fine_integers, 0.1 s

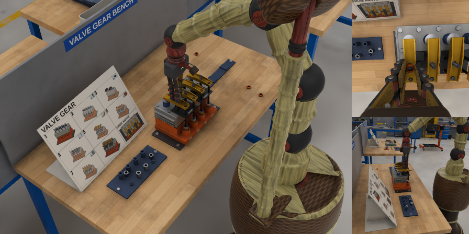R 508 51 229, 0 0 -100, 16 -99 0, 17. Base. Camera -424 941 1451, 50 -47 -72, -70 -71 -2
50818,5061,22909,31266,2541,3,1741,0,0,0

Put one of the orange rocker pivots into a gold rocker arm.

50862,5090,22449,31256,2547,1,988,19,-15,-1
